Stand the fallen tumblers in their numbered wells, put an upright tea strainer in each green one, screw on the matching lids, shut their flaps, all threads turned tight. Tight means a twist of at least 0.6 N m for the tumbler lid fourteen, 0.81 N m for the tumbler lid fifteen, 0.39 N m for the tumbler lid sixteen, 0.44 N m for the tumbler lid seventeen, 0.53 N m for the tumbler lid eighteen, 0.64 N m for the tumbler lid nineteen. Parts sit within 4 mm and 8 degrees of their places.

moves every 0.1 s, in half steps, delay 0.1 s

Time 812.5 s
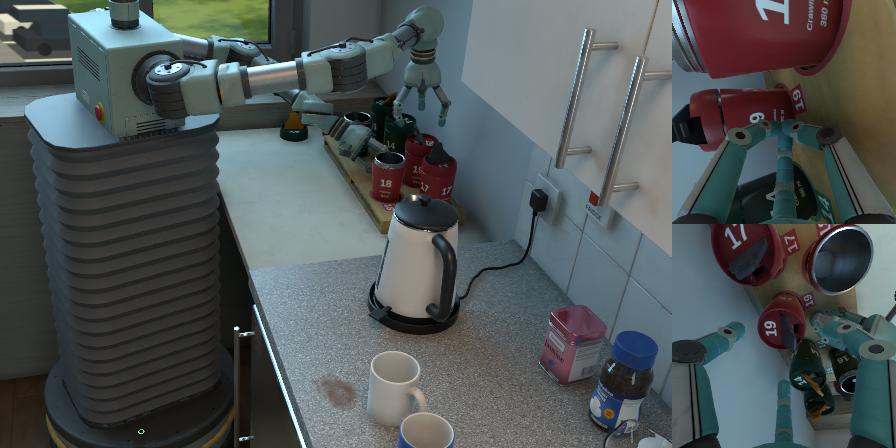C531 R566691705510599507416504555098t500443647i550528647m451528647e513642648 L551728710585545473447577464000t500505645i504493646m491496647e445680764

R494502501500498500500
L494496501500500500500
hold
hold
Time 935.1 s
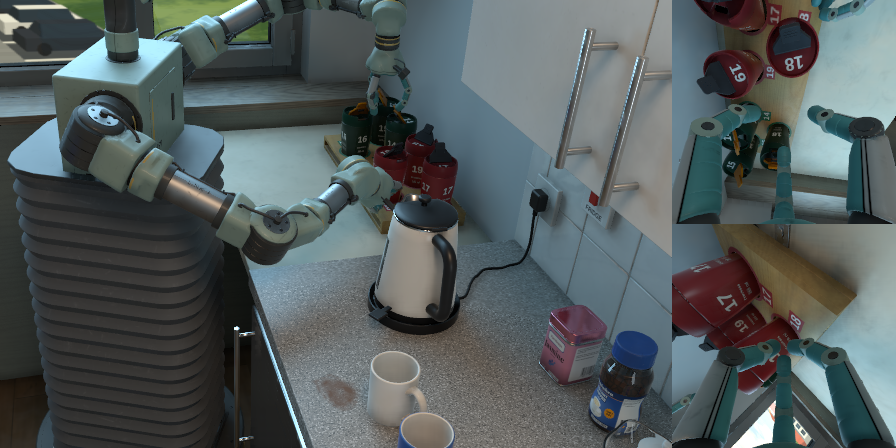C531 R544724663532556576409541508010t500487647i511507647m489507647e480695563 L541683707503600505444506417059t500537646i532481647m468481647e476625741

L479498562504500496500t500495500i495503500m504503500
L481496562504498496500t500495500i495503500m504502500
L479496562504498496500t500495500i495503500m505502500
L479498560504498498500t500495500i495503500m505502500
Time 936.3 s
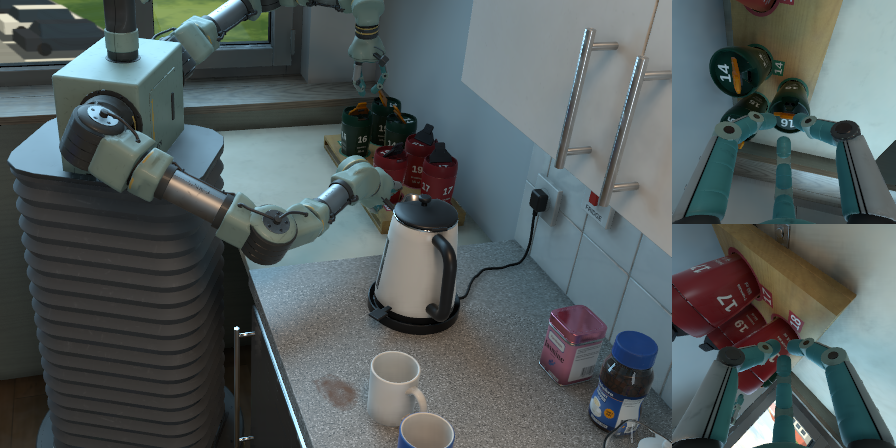C531 R544724663532556576409541508010t500487647i511507647m489507647e480695562 L532687741509599513446515417021t500518646i515491647m483490647e459632758

L488524531t500495500i495503500m505503500
L497530510t500495500i495503499m505503500
L503538492502500498500t500495500i495503499m505503500
L506542479t500495500i495503500m505503500
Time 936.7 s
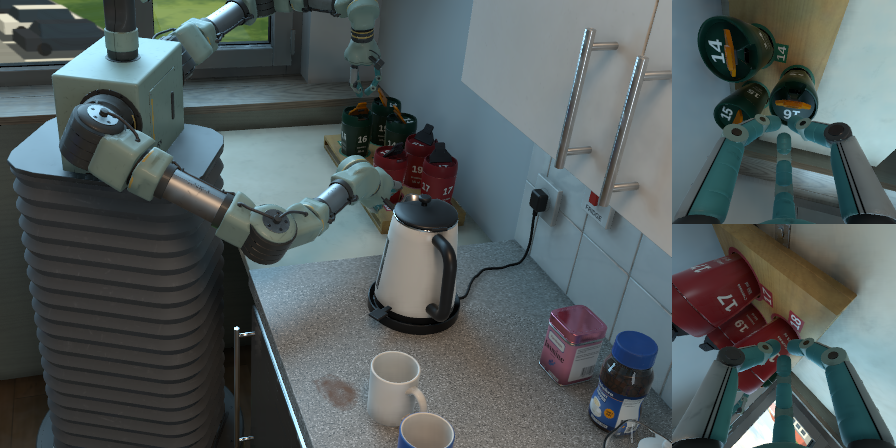C531 R544724663532556576409541508010t500487647i511507647m489507647e480695562 L530692746509599514447517417009t500512646i509495647m488493647e458637760

L507542475t500495500i496503500m505503500
L505538478t500495500i496502500m505503500
L502534486t500495500m505503499
L499530494t500496498i493504497m506503497
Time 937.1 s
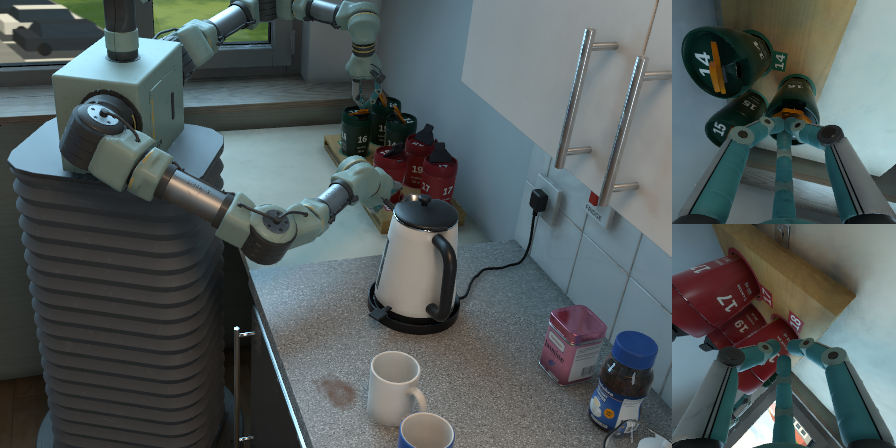C531 R544724663532556576409541508010t500487647i511507647m489507647e480695562 L532700743509598515447517417000t500508647i506496648m492496648e460639759

L496526498t500495497i493505496m507504496
L496520500t500487493i482511488m517510489
L496520502t500488493i481513487m518511488
Lt500488494i480514486
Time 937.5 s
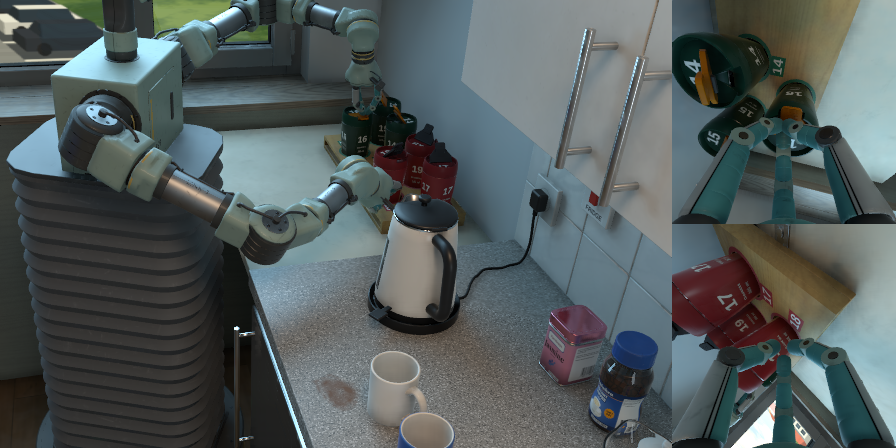C531 R543723663532556577409542508010t500487647i511507647m489507647e480695563 L532703742510598515447518417000t500504645i505494648m494495647e461641760

Lt500488494i480515485m519513487
Lt500488493i479516484m520513485
Lt500487493i478516483m521514485
Lt500487492i477517482m522515483
Lt500486492i476517481
Lt500485491i475518480m523516482
Li474518479m524516481
R500500502 Lt500484490i473519478m525517480
Lt500483489i473519476m526517478
Li472520476m527518478
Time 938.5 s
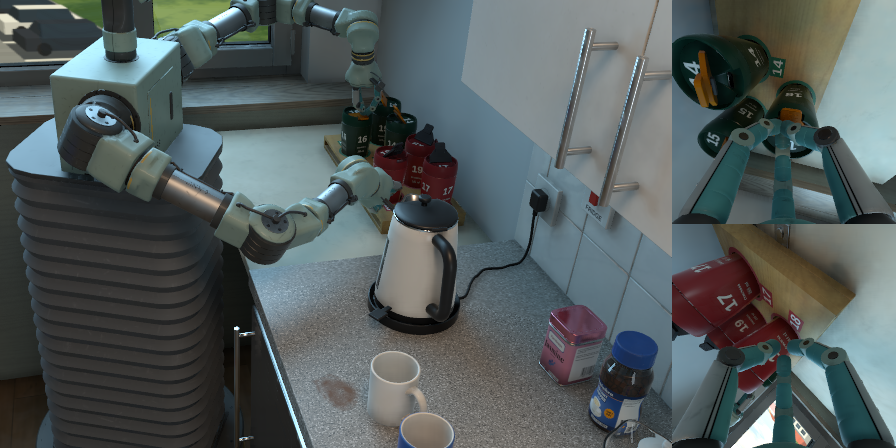C531 R544724663532556576409542508010t500487647i511507647m489507647e480695563 L532703742510598514447518417000t500503645i505494648m494495647e461641759

R500498500 Lt500482488i471520474m528518476
Lt500481487i470521473m528518475
Lm529519474
L495510506t500482489i472520475m527518477
L495498506t500492495i483513486m516511487
L499480510500498502500t500501501i494507496m505505497
L502456516500496500500t500490494i481514486m518512487
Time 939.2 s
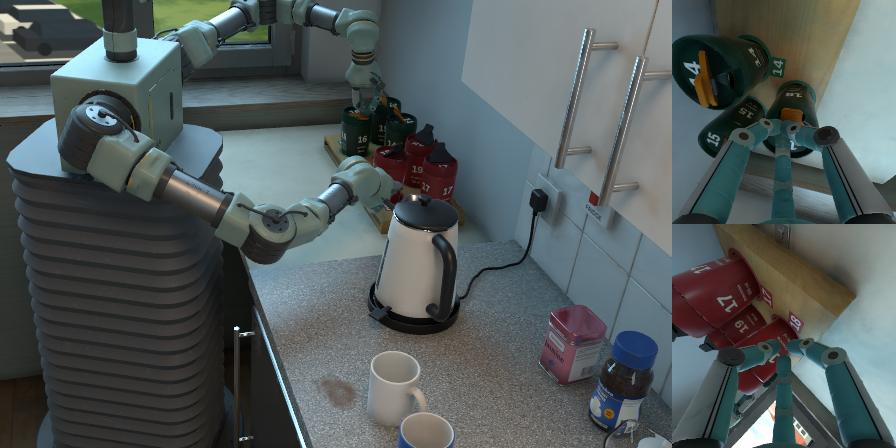C531 R544724663532556576409541508010t500487647i511507647m489507647e480695563 L532703742510598514447518417000t500504645i505494648m494495647e461640759

L516438532499486494500t500479486i470520473m530518475
L537438561495472487500t500474481i465521466m534520468
L554452587492454481500i466521466
L563470602487440474500
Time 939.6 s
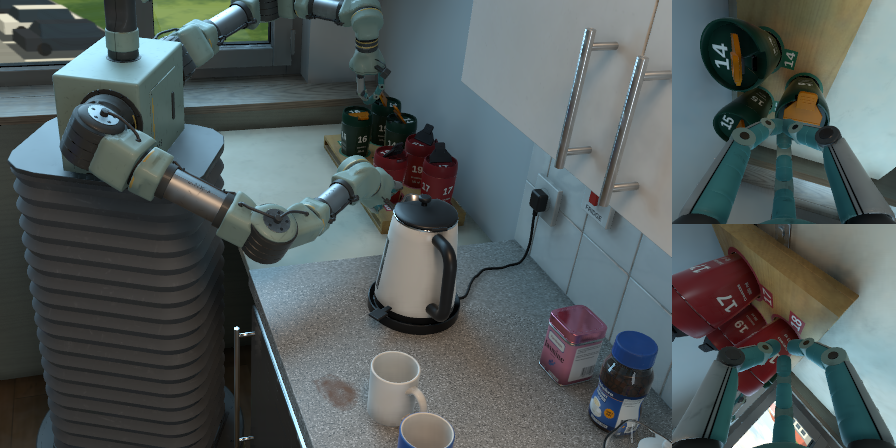C531 R544724663532556576409542508010t500487647i511507647m489507647e480695563 L537694750512598514457518411000t500505645i504496647m494497647e461638759

L553484597487438474500i467521467
L535500581488450479500t500478483i469520469m531518471
L514510556494468485500t500483488i475516478m525514479
L492524531497484492500t500490493i482511486m518509487
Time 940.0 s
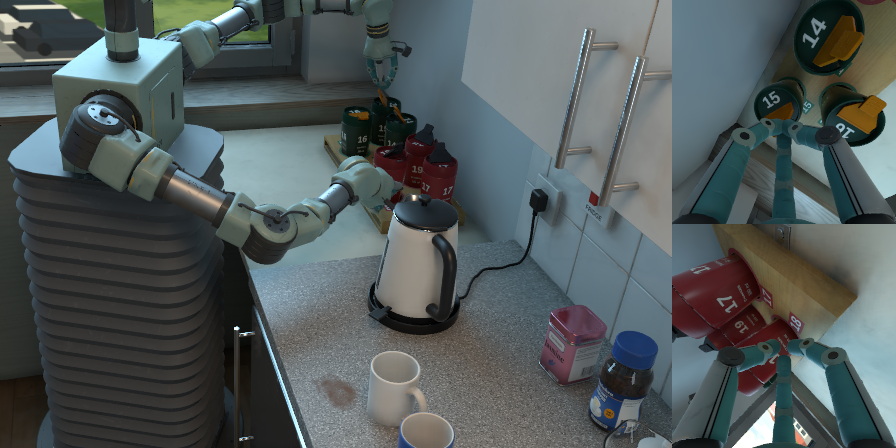C531 R544724663532556576409541508010t500487647i511507647m489507647e480695563 L547692766521597511492513401000t500504645i504496647m494497647e463640758

L478532514t500496497i490506493m509504494
L473536503t500501499i496502497m503501498
L476536499
L484534498
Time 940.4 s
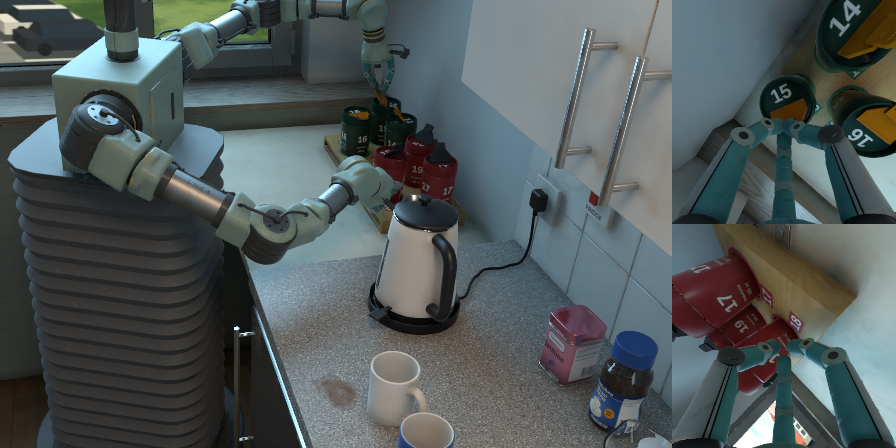C531 R544724663532556576409541508010t500487647i511507647m489507647e480695563 L544698770523597512497513401000t500507645i505496647m493496647e459644761

L490530497
L494526497
L496524498m503501499
L498524500t500495498i490505494m506504496
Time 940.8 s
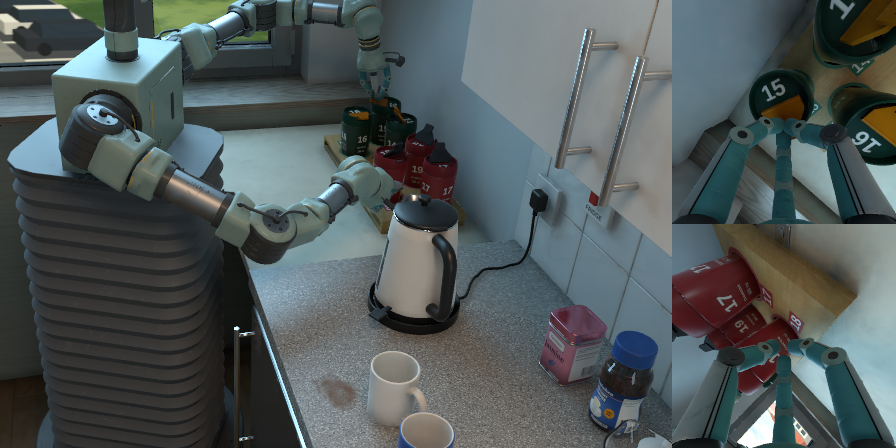C531 R544724663532556577409542508010t500487647i511507647m489507647e480695563 L543702769524596512497513401000t500507644i507495647m495496645e458646762

L498522500t500485492i477513483m519512486
Lt500476485i467519470m529518474
Lt500476484i466520467m530519472
hold
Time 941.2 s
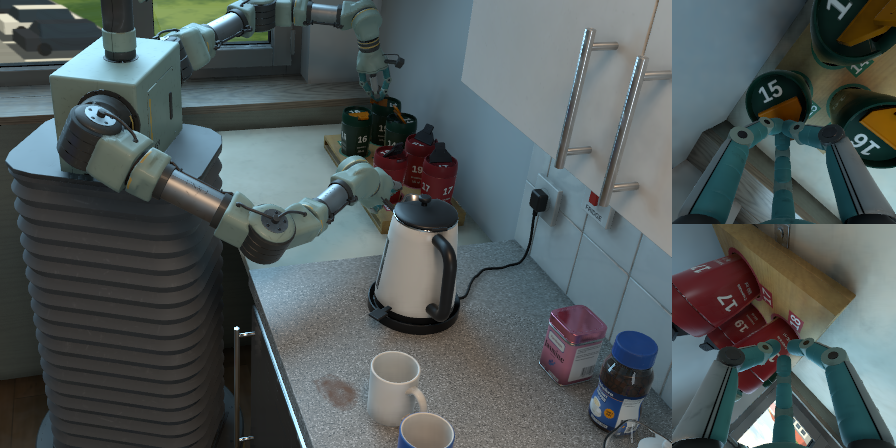C531 R544724663532556577409542508010t500487647i511507647m489507647e480695563 L543703769524596512497513401000t500504643i505496647m496495644e458646762

Lm530520473
Lt500503504i499502500m499502503
L497514506t500510504i506498500m492498503
L497502506t500510503
L500486500t500499502i495504498m501503501
